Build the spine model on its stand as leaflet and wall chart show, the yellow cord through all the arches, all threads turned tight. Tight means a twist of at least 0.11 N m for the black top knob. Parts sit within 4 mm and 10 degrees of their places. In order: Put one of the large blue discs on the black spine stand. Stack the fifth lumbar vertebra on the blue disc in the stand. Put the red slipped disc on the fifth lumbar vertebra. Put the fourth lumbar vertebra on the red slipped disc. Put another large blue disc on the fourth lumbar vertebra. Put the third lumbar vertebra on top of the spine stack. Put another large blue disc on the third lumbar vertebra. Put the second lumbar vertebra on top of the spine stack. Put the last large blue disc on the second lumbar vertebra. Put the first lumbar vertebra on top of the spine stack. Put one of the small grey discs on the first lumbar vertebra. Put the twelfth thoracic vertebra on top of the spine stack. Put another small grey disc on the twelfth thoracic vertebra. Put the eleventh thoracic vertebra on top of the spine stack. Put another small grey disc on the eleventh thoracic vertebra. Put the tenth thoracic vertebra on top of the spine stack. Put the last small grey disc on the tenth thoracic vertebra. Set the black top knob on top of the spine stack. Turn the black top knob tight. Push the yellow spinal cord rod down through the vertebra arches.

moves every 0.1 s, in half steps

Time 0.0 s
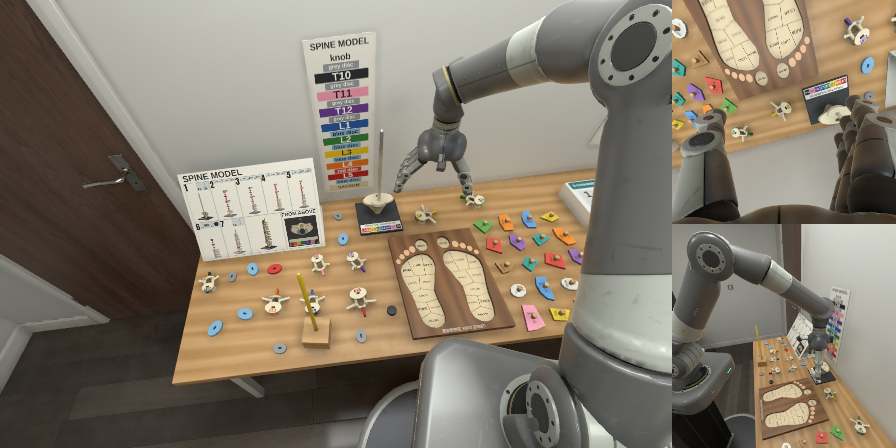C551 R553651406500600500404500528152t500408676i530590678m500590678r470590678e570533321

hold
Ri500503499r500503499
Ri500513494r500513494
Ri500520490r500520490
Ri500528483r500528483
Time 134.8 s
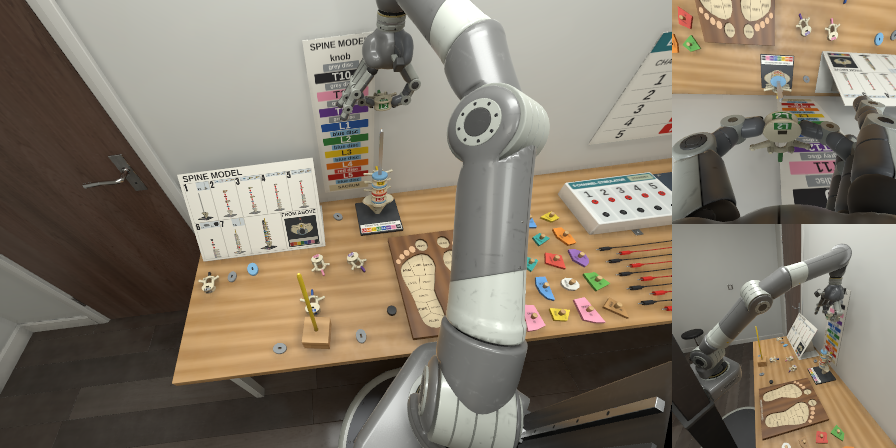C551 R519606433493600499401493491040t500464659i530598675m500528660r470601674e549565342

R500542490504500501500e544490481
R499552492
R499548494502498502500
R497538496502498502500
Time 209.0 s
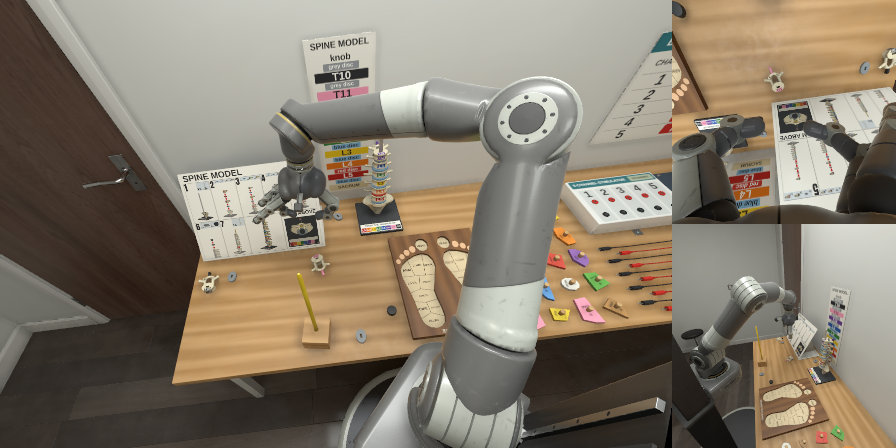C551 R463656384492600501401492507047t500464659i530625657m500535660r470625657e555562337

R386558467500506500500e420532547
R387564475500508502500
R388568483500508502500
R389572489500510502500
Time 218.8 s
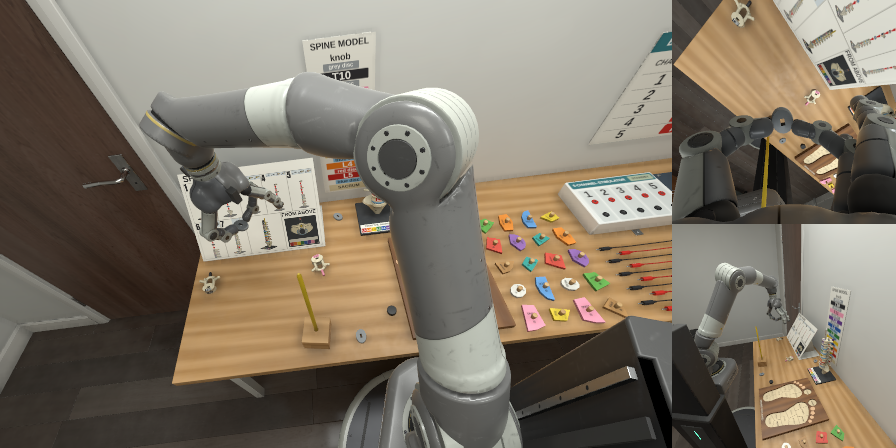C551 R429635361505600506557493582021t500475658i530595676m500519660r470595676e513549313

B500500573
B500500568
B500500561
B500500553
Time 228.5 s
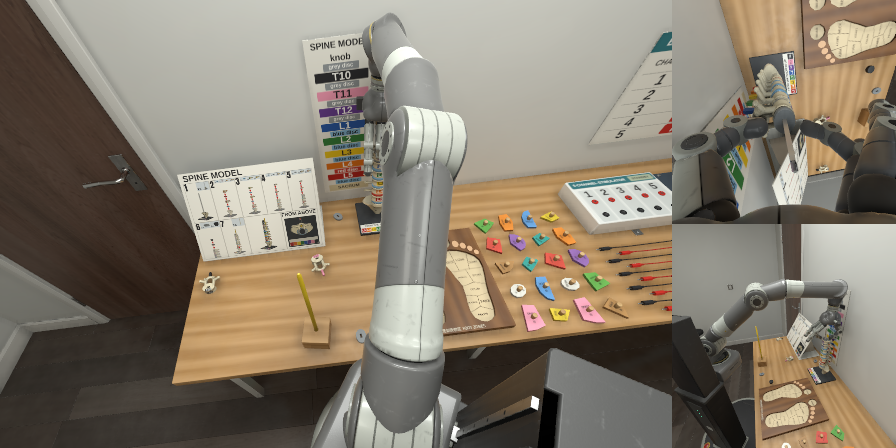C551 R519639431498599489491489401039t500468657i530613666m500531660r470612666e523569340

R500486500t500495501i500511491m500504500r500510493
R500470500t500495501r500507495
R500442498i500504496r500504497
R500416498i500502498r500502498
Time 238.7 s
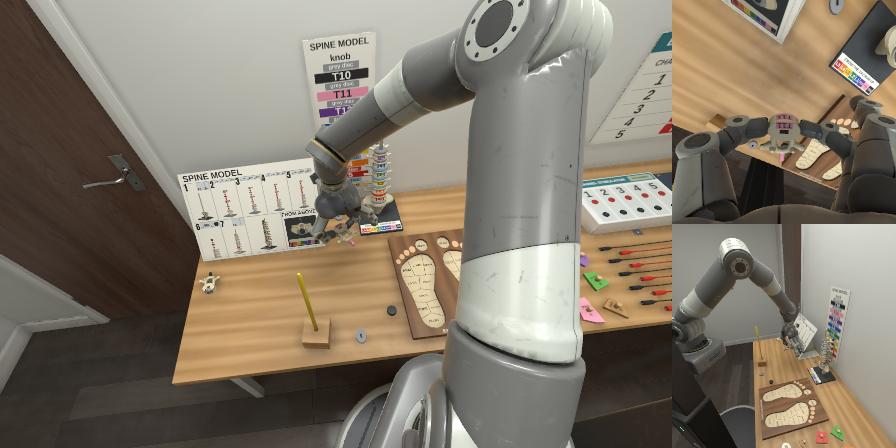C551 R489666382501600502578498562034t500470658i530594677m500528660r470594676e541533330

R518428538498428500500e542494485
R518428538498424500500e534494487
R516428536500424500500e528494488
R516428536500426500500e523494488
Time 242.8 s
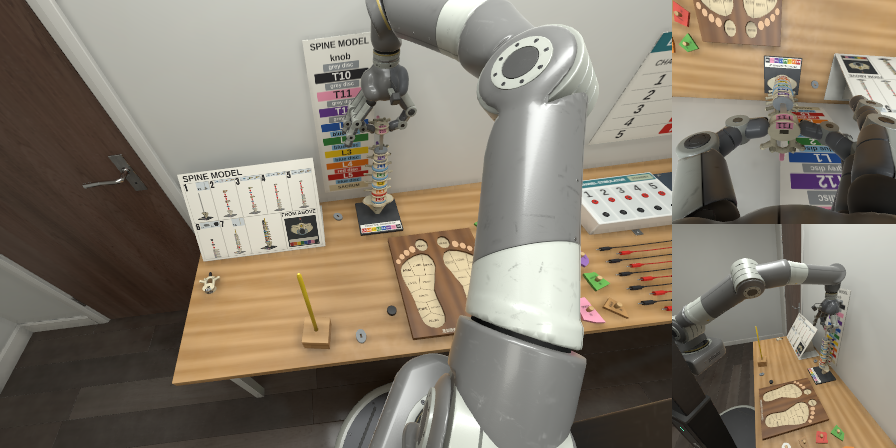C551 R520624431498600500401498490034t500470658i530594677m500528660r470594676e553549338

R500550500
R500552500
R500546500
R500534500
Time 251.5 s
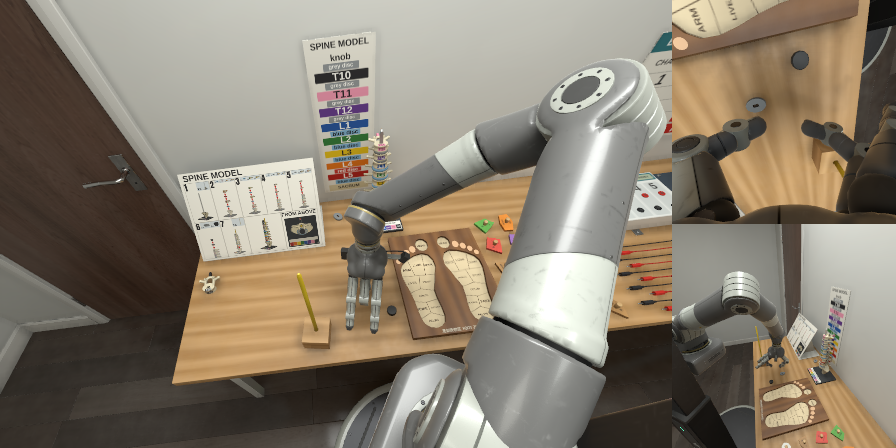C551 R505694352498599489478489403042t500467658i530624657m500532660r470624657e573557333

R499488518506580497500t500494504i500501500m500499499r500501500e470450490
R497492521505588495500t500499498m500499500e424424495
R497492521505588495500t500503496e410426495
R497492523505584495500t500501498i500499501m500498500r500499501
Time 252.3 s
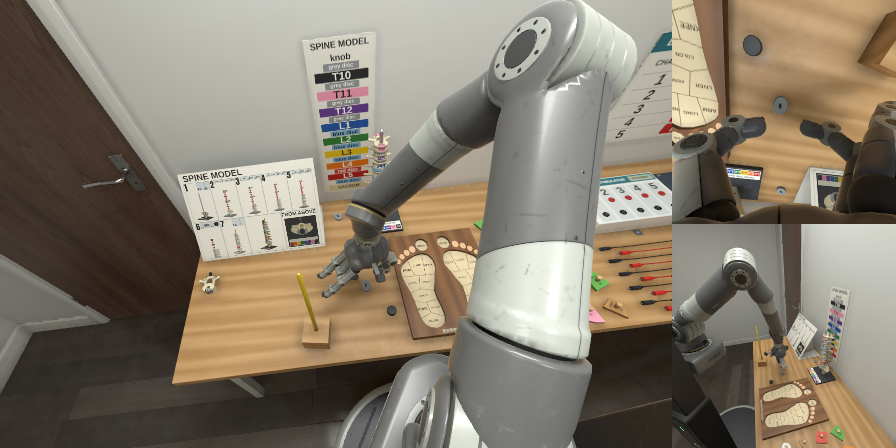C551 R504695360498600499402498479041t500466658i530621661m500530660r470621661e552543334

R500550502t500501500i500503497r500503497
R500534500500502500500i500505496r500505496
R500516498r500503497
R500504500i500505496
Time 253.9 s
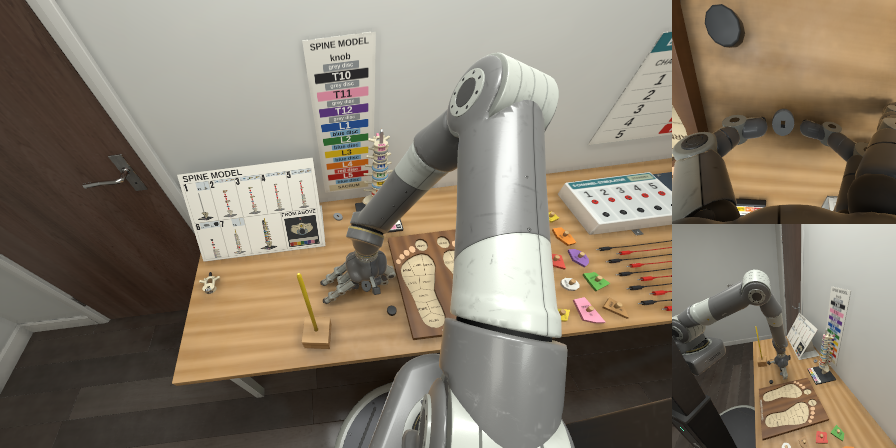C551 R504714363498600500402498483040t500467658i530625657m500530660r470623658e547557343

hold
Rt500504500m500497500
Rt500512500m500489500
Rt500512500m500488500
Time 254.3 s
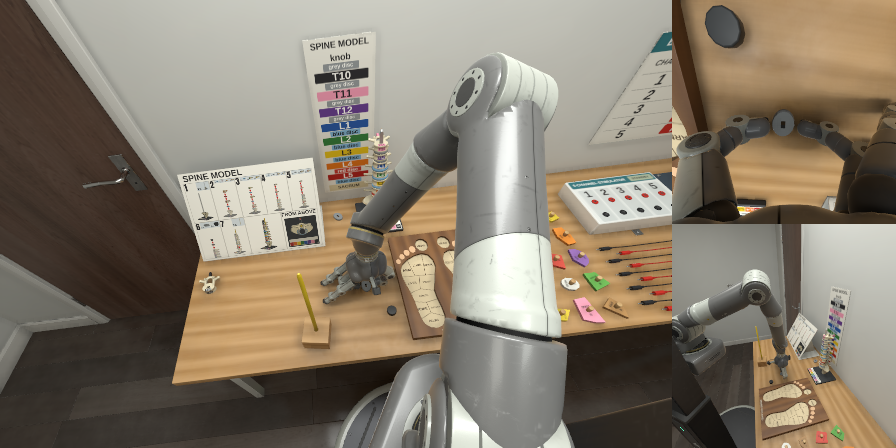C551 R504714363498600500402498483028t500473658i530625657m500525660r470623658e546557343

Rt500510500m500488500
Rt500497500m500499500
Rt500497499i500498502m500497498r500500499
Rt500498498i500494505m500496497r500496503
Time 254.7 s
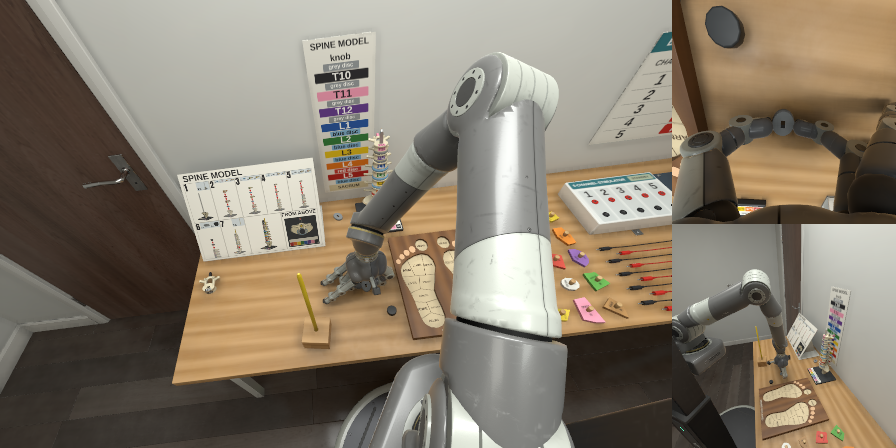C551 R504714363498600500402498483025t500474658i530624658m500521660r470621660e547557343

R500500500i500493506r500494505
R500496500t500503499i500493506m500495498r500496503
R500494500i500492506m500496499r500498502
R500492500t500504499r500499501
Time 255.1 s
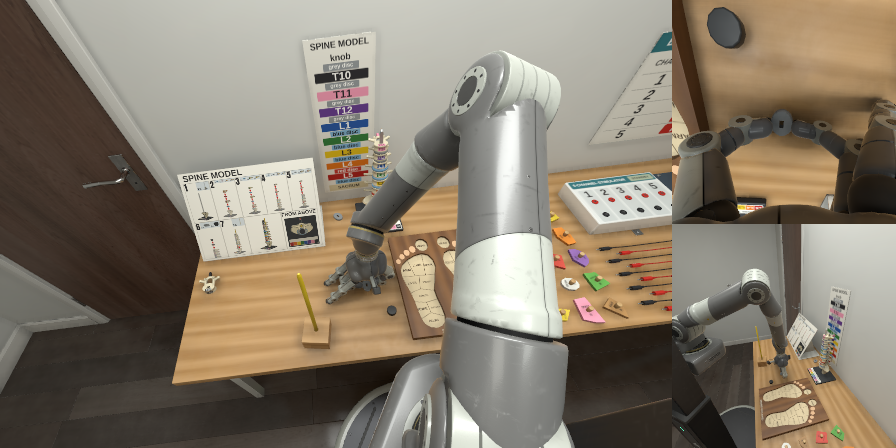C551 R504713363498600500402498483022t500474657i530616664m500519659r470613666e547556343

R500484502500506500500i500496503
R501474506500514500500t500504499i500495503m500496499r500499501
R500456514500532500500i500494504m500495499r500497502
R501444522500554500500i500494504r500496503
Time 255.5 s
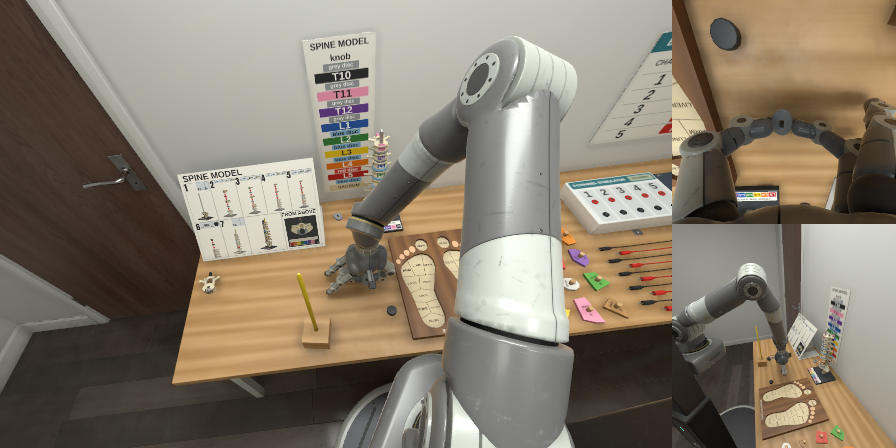C551 R504705365498600501400498501021t500475658i530608670m500519660r470612668e548552340

R505434532498576500500t500504498i500493504m500494498r500496502e514456474
R506430538498588500500r500496502e514458474
R508430539500592500500e506458473
R506434540500594500500i500496502r500493504e498460472
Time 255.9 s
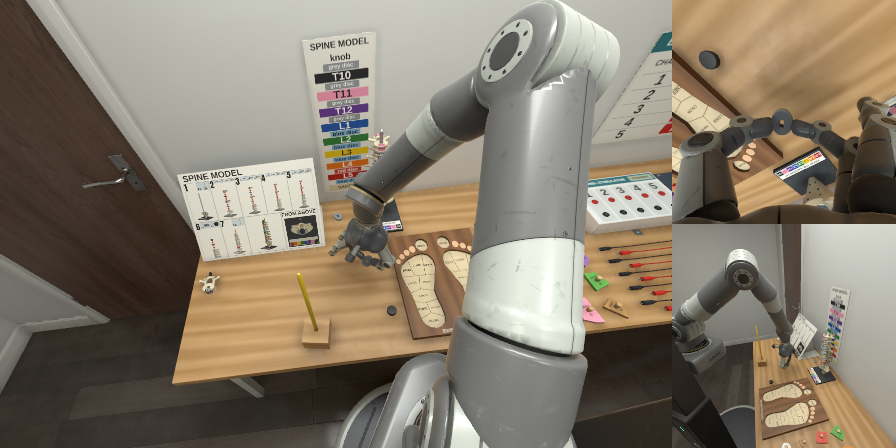C551 R506690373499600502423498564021t500475658i530602673m500519660r470607670e550542334

R506434540498594500500i500496502r500492504e494462473
R508432541498592500500e490462475
R510432541500592500500i500496502r500495503e488464475
R510432541500592500500r500494502
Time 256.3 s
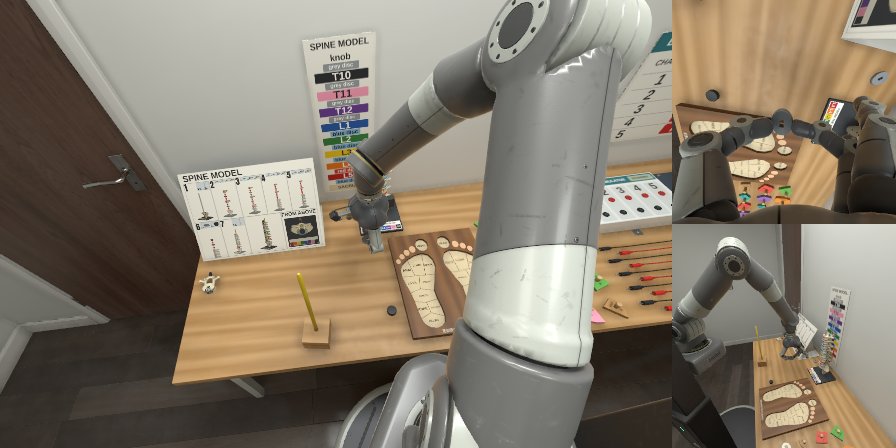C551 R508675382500600502484498599021t500475658i530598675m500519660r470599675e547533328

R512432539500592500500
R512432541500594500500
R510430541500594500500e479476481
R513430543500592500500e481480483
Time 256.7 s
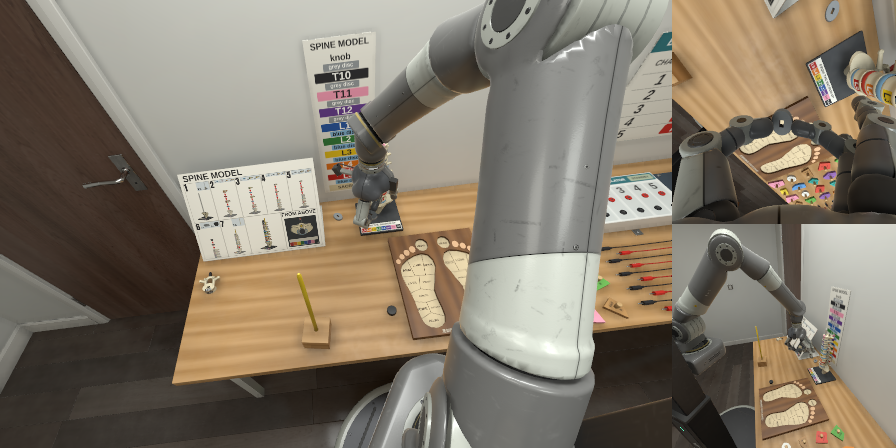C551 R510660391501600502554498584021t500475658i530597676m500519660r470594676e543527323

R512432541500592500500e478482485
R510430541500592500500e474484488
R510430541498594500500e474488492
R511430543500594500500e475492496
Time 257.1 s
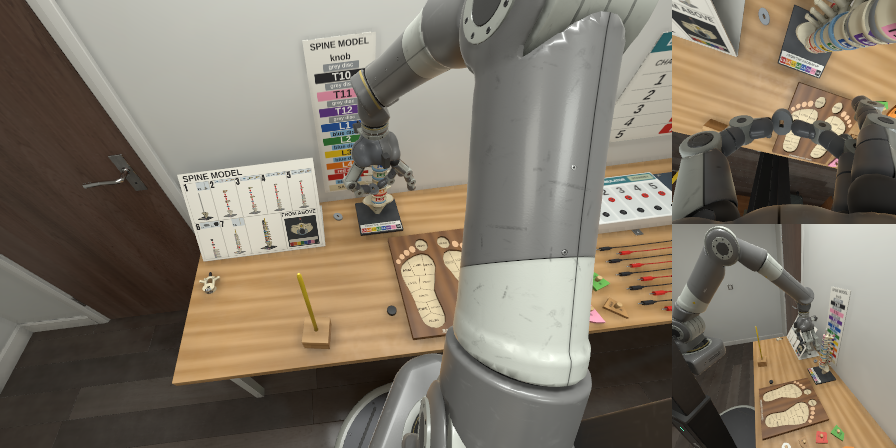C551 R513646399501600500593499536021t500475658i530597676m500519660r470594676e537523320

R509430543500592500500e473496498
R506430542500592500500e474498500
R506430542500592498500e476502504
R507430543500592498500
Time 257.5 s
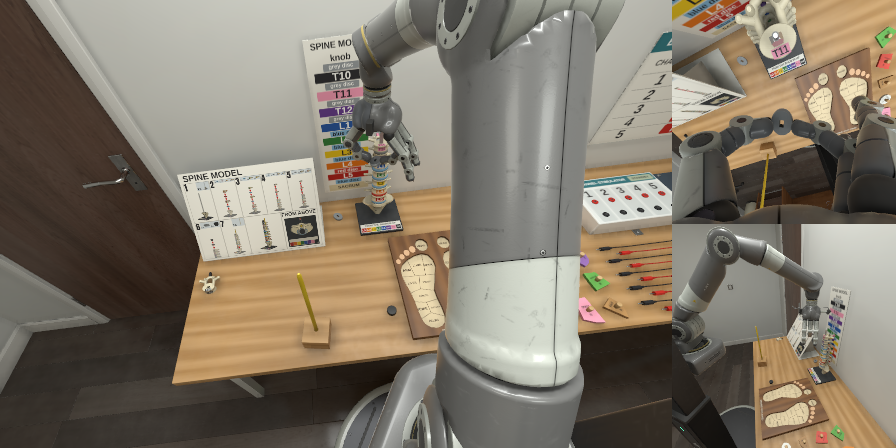C551 R515629410501600499591498458021t500475658i530596676m500519660r470594676e532522320

R507430545500594500500
R505430546500592500500
R505434548500588500500
R506440550500582500500e484530531
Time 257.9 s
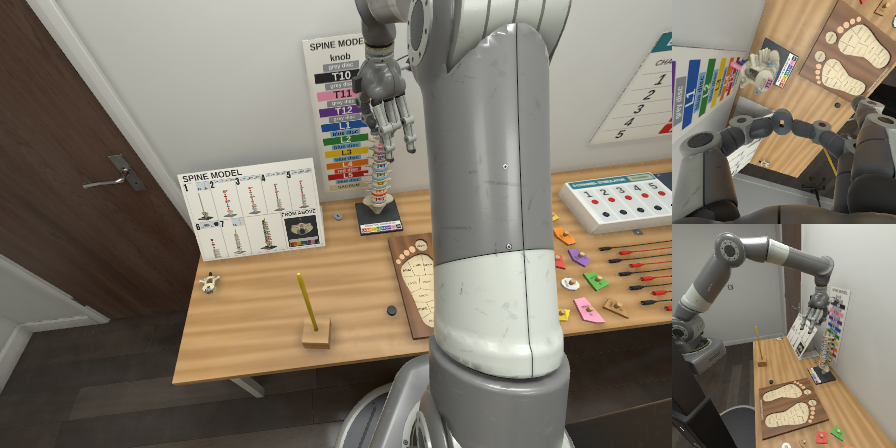C551 R516613420500600498542499409021t500475658i530596676m500519660r470594676e526526324

R508452549500566500500e491538536
R509464549500550498500e492544540
R506480540500530498500e493542535
R505492530500514500500
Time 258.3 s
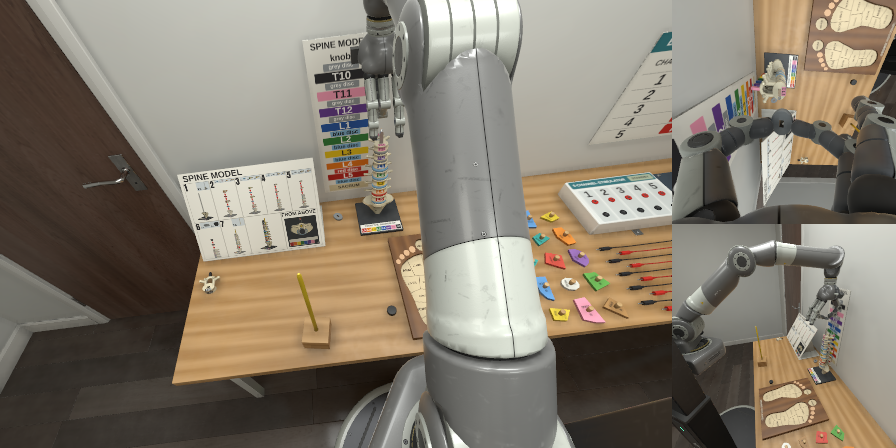C551 R517606429500600498510498401021t500475658i530596676m500519660r470594676e524534332

R504500516
hold
hold
hold
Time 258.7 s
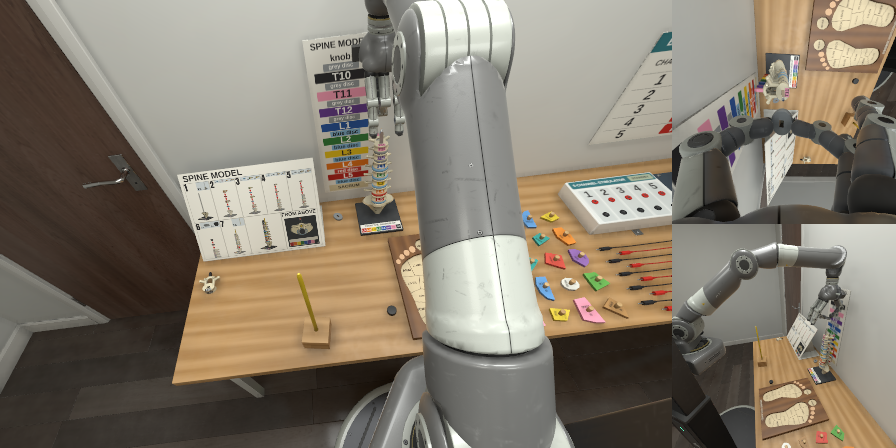C551 R517606431500600498509498400021t500475658i530596676m500519660r470594676e524537334

hold
R504510499506500499500
R506522499512502500500
R505536495516504502500
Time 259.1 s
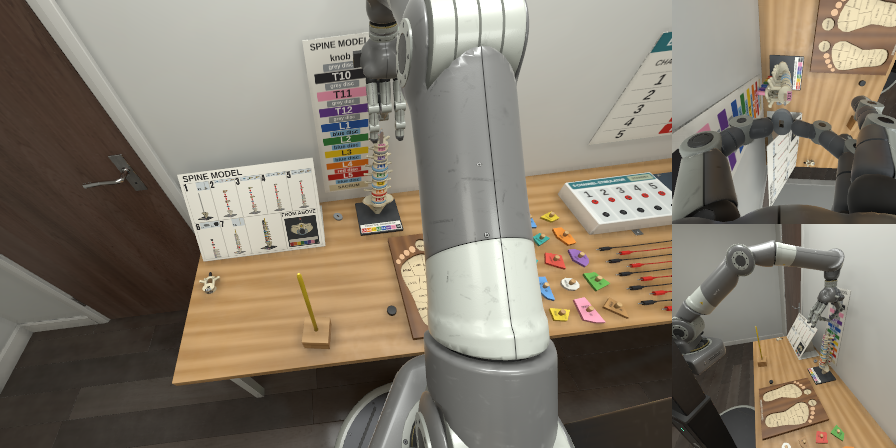C551 R518609431500600502509502400021t500475658i530596676m500519660r470594676e525534331

R507548495519504503500
R506550497514502502500
R504542499
R502530500
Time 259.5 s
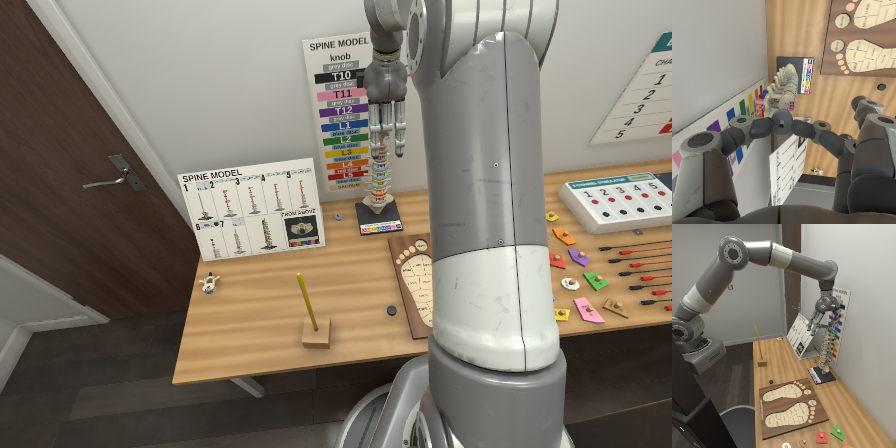C551 R519620431499599511507512401021t500475658i530596676m500519660r470594676e526528326

R500520500
hold
hold
R500502500
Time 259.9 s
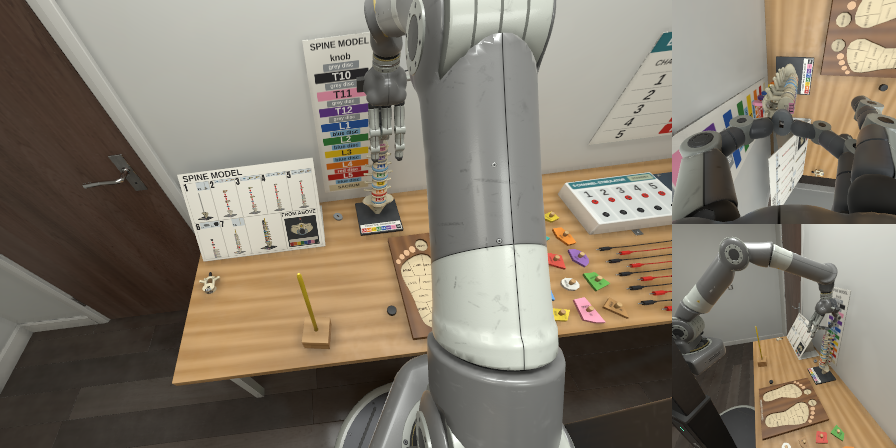C551 R519622431499599512507512401021t500475658i530596676m500519659r470594676e526529327

hold
R500502500
R500510500
R500520500
R500536500
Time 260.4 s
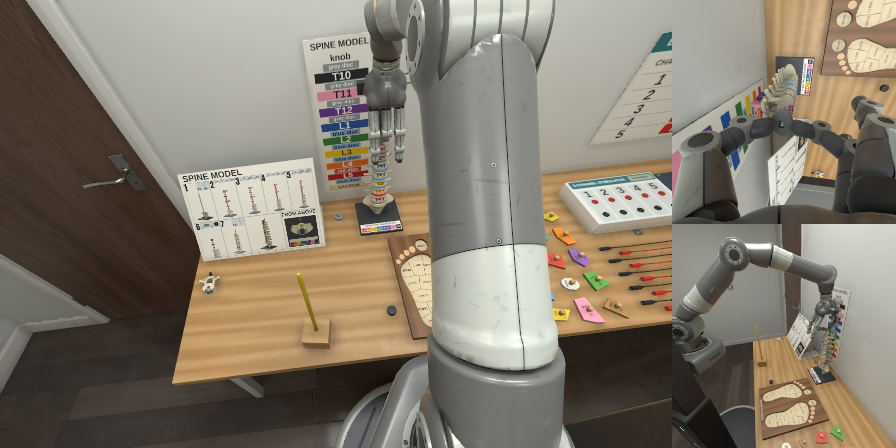C551 R519624430499599512507512401021t500475658i530596676m500519659r470594676e526529327

R500544500
R500538502502500502500
R500524500
hold
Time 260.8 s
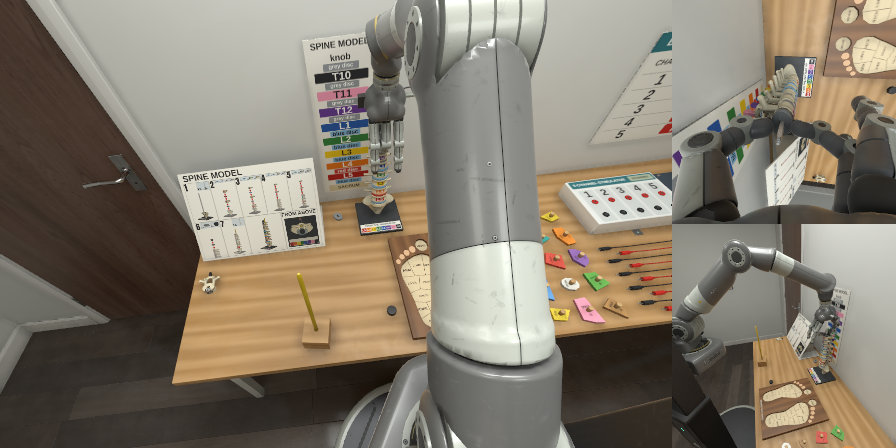C551 R519632431498599512507513401021t500475658i530596676m500519659r470594676e527531329

hold
hold
hold
Rt500505498i500499500m500496499
Rt500504498m500497499
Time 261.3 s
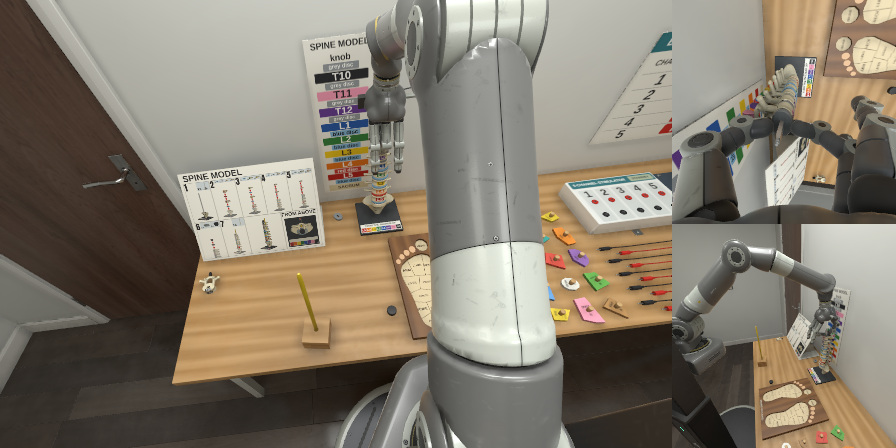C551 R519632430498599513507513401021t500475658i530596676m500519660r470594676e527531329

R498502502t500501500m500499500
R499504504t500499500i500501500m500501500
Rt500497500m500501500
Rt500495500m500502499
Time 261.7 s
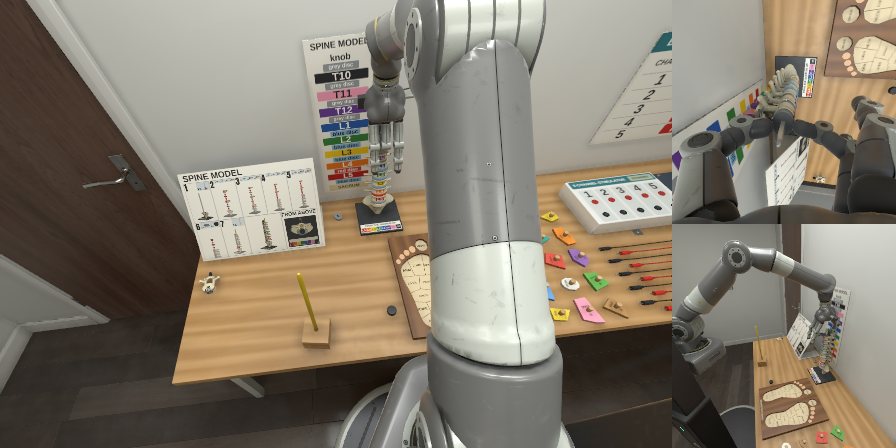C551 R519632431498599513507513401024t500474658i530597676m500522660r470594676e527531329

Rt500494500m500503499
Rt500495500i500514492m500508500r500513493
Ri500520487m500509500r500522488
Ri500520487m500505500
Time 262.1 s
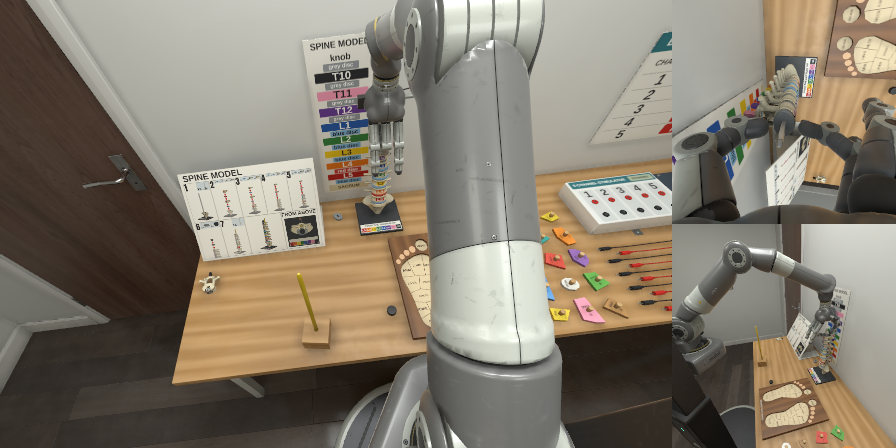C551 R519632431498599513507513401037t500469657i530611668m500529660r470610668e526531329

Ri500515489m500501500r500513492
R500496500t500496500i500510492m500503500r500511492
R500482500t500495500i500506495m500504500
R500462500r500506495e505492493
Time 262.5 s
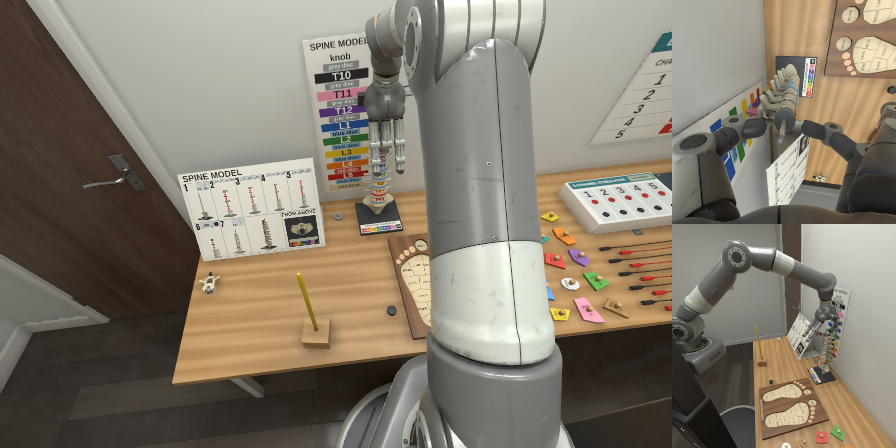C551 R519631431498599512507513401042t500466657i530623659m500532660r470622659e526531329

R500430498e506484487
R497402496498496498500i500501499e501480482
R489380492498486498500
R479378485498476500500
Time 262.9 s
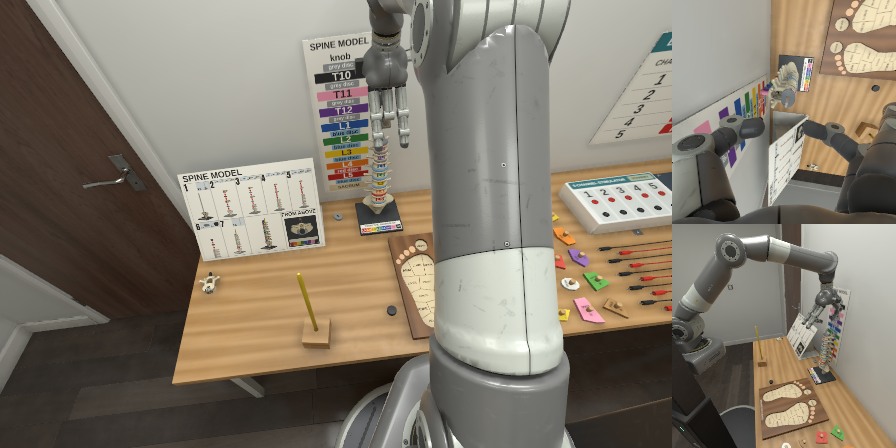C551 R518607430498599512514512402047t500464657i530624657m500534660r470624657e527526325

R468394477498464500500
R454422466498448498500
R439462459496432499500
R426498453494418499500
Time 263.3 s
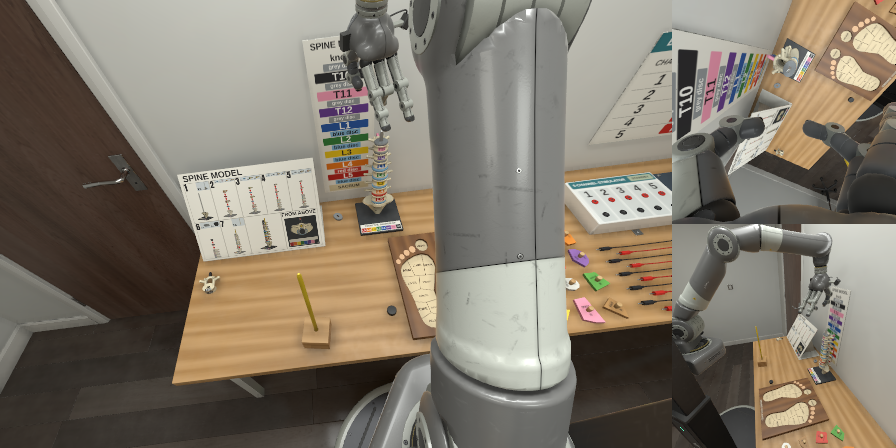C551 R507594422494599509555510417047t500464657i530625657m500534660r470624657e526521319

R421530449495412497500e498490488
R418550452497410496500
R416560454497408496500
R415566458497408496500
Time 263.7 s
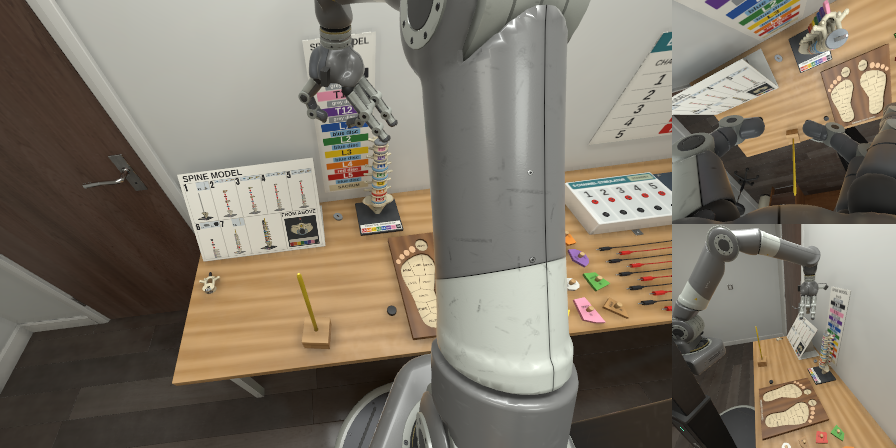C551 R489605411494600502596506472047t500464657i530625657m500534660r470624657e524520317

R415568462497408496500
R414568465499408496500e483520521
R412568467501408496500e482524525
R411568471502408498500e476528526
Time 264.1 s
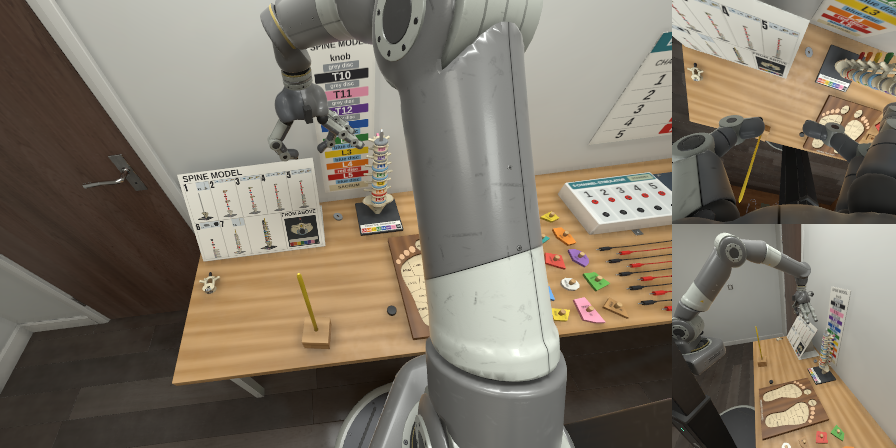C551 R469620404497600498591503542047t500464657i530625657m500534660r470624657e519524322

R409570471502408498500e470532527
R407572472502408498500e466536529
R402570470502408500500e462540528
R398570471504408499500e458544527
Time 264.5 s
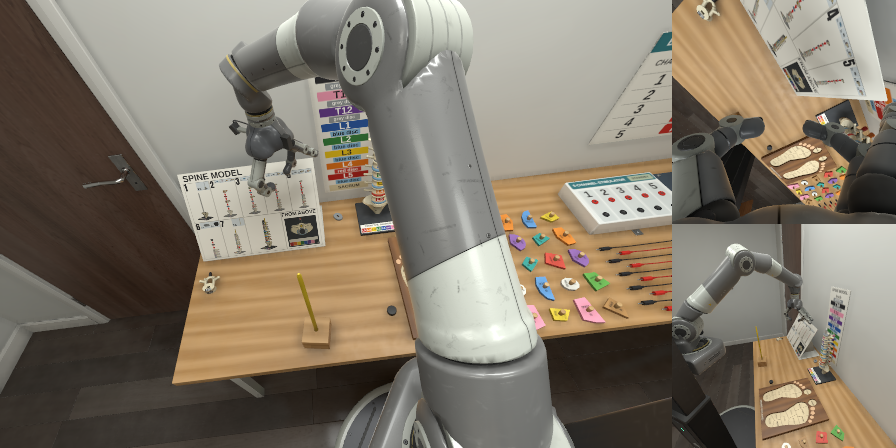C551 R449636398500600499541501591047t500464657i530625657m500534660r470624657e512532328

R396574467504408501500
R396574465502408502500
R395576463502410502500
R395578461502412502500
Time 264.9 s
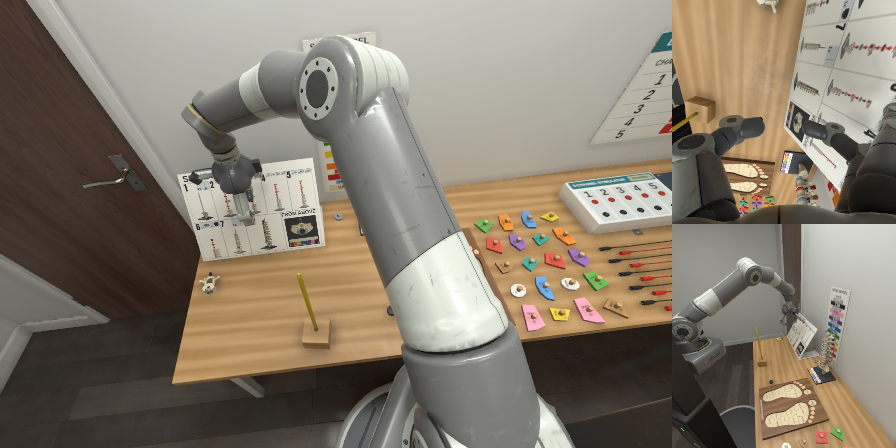C551 R425653390500600500472500596047t500464657i530625657m500534660r470624657e500545333

R399580459502412502500e440570517
R401582458500412502500e441574511
R404584456500414502500e438576505
R408588453502416502500e435576496
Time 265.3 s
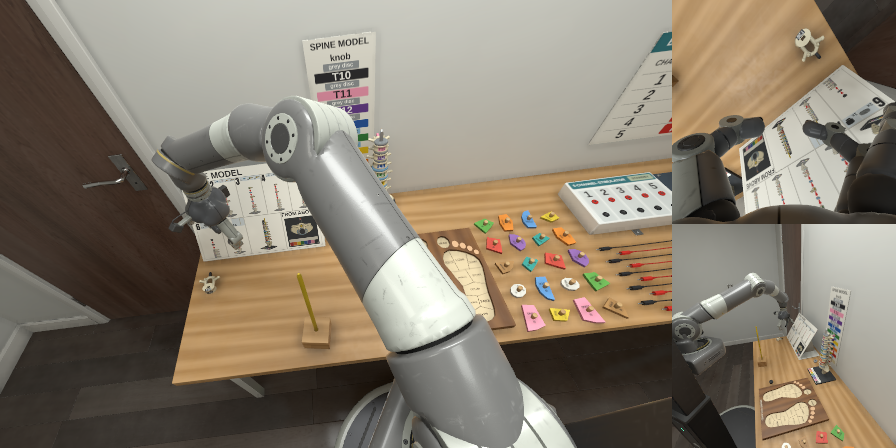C551 R404671380500600500418500557047t500464657i530625657m500534660r470624657e485561336

R412590451502416502500e438580489
R418590452503420504500
R429586456501428504500
R437580461500438502500
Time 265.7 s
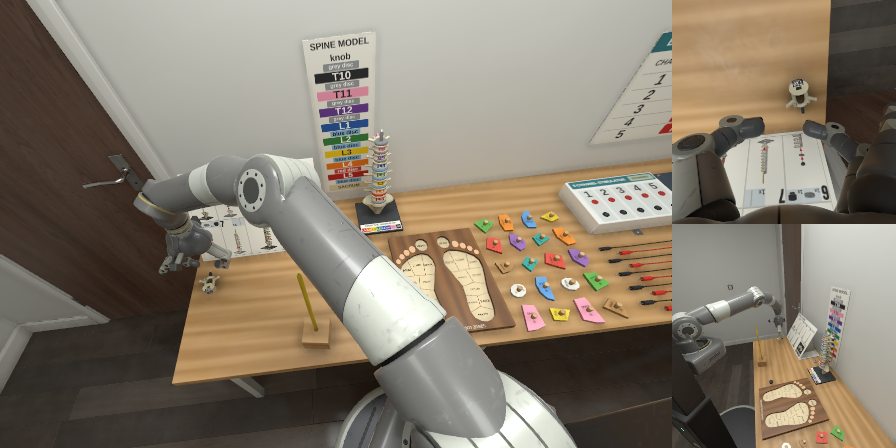C551 R388688371499600499400499508047t500464657i530625657m500534660r470624657e471580333

R451568469502452502500
R466556479502466502500
R482538489502482502500
R491526495500492502500
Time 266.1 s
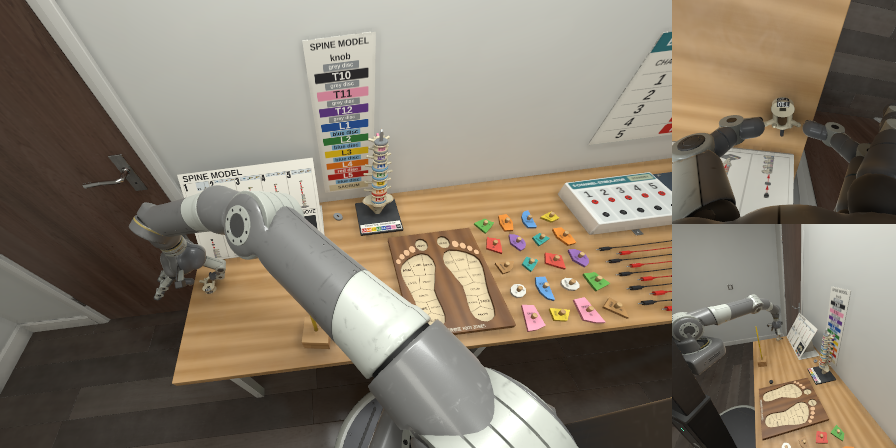C551 R380701365499600500402499480047t500464657i530625657m500534660r470624657e463592328

R496512499
hold
hold
hold
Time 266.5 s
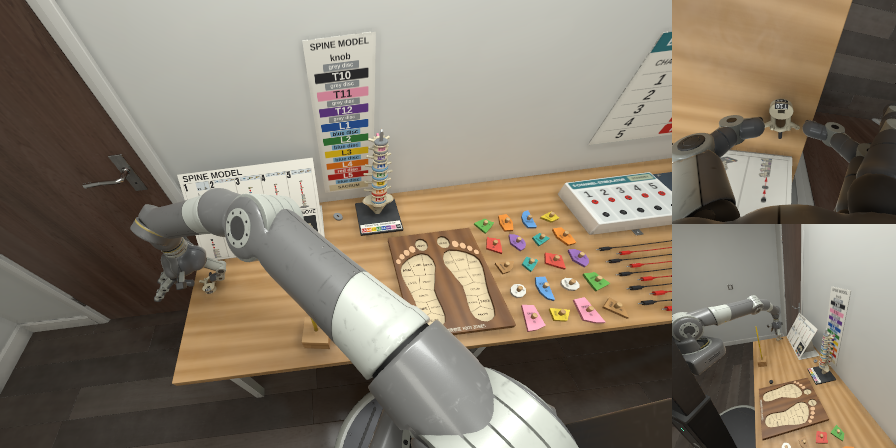C551 R380702365498600499402498479047t500464657i530625657m500534660r470624657e463593327

R502514500
R502530498
R504542497
R502546498
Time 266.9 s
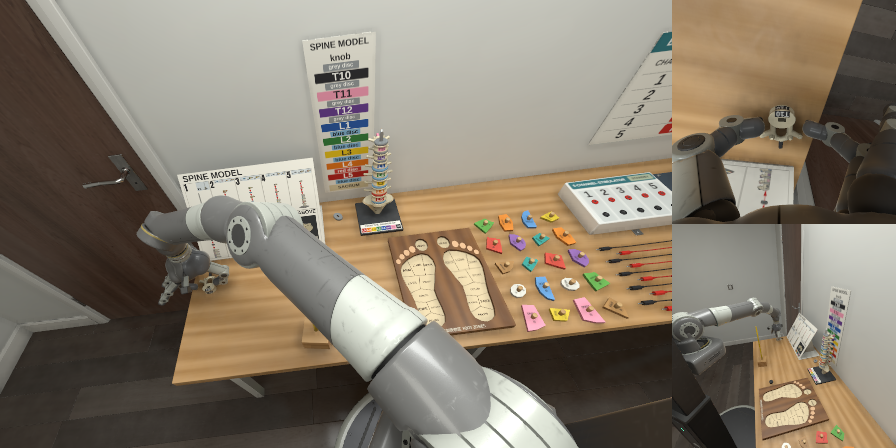C551 R380709365499600499402498479047t500464657i530625657m500534660r470624657e462597327

R502536500
R500522500
R500508500
hold
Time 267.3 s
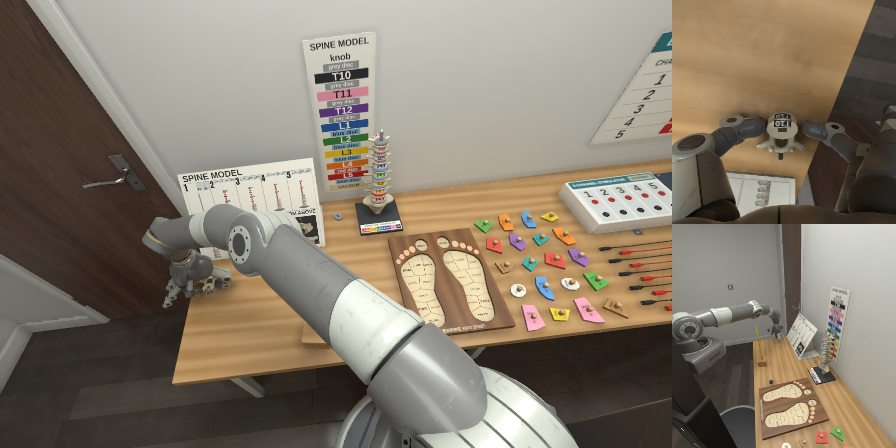C551 R380714365498600499402498479047t500464657i530625657m500534660r470624657e461602326

hold
Rt500503500m500496500
R500500500t500511500m500488500
hold
Rt500512500m500489500
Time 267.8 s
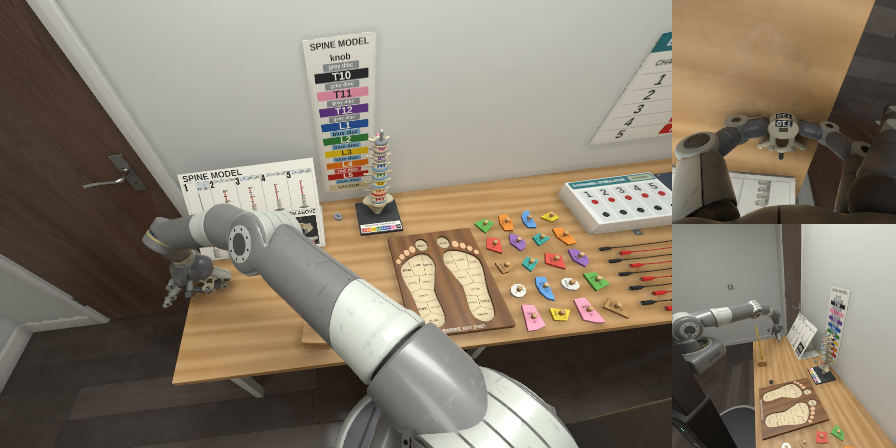C551 R380713365498600499402498479033t500470658i530625657m500527660r470624657e461602326

Rt500500499i500499501m500499499
Rt500501498i500493506m500495496r500496503
Rt500503497m500491494r500492507
Ri500492506m500491496r500490508
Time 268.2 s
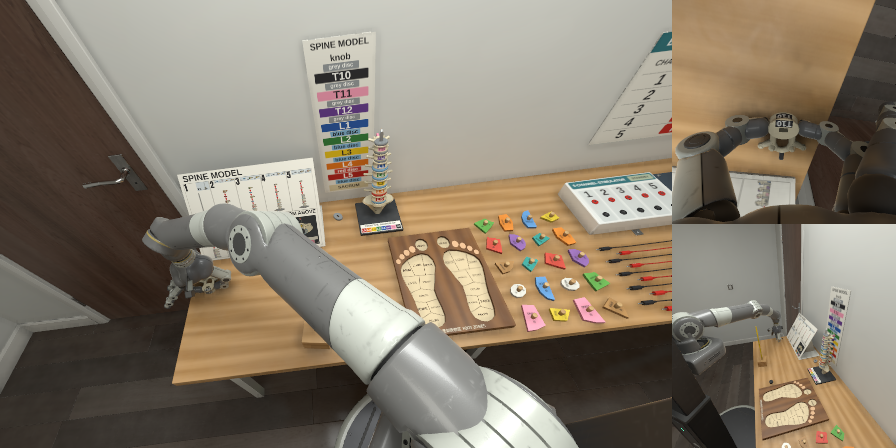C551 R380714365498600499402498479033t500470657i530620661m500526659r470619662e461602326

Rt500506498i500492506m500491497r500492506
Ri500492506r500494505
R500498502i500492505r500493504
R507486503500502500500t500506498i500492505r500495503
